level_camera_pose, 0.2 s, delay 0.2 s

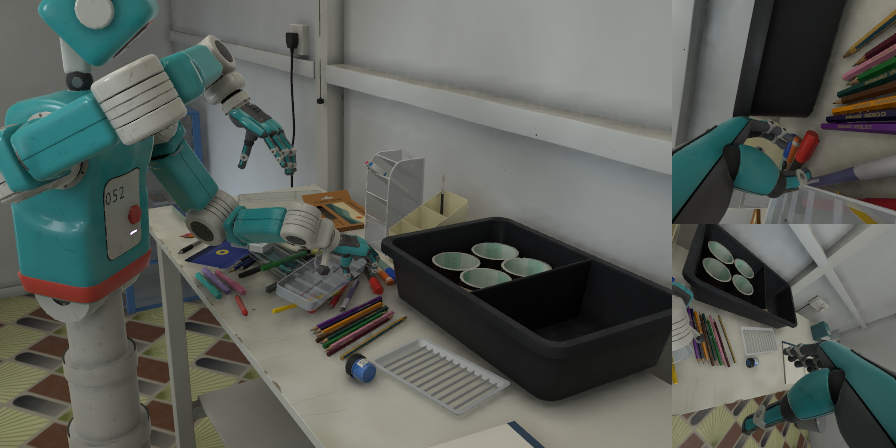R -100 249 938, 0 100 0, 96 0 -29, 63, tips 10 -8 81, 14 69 82, 3 70 83, -8 70 80, -19 69 68. L 45 494 1110, 19 92 35, -95 26 -16, 29, tips 10 -12 82, 15 -50 83, 4 -50 83, -7 -26 43, -14 -26 39. Camera 541, 0 34 94, 100 0 0
R475562485500600500596500471063t500500500i500500500m500500500r500500500l500500500 L511624528519592535405526484029t500500500i500500500m500500500r500500500l500500500

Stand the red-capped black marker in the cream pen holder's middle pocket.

L514627530519592535405526484029t500499500m500501500l500500499
